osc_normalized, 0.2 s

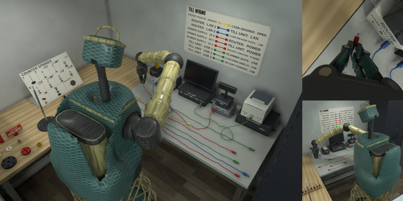R 775 327 72, 8 3 -100, 37 -93 0, 11. Base. Camera -584 -715 1314, 62 44 -65, 56 -83 -3

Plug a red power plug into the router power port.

[0.036, 0.008, -0.049, -0.001, 0.005, -0.220, 1.00, 0.000, 0.000, 0.000]
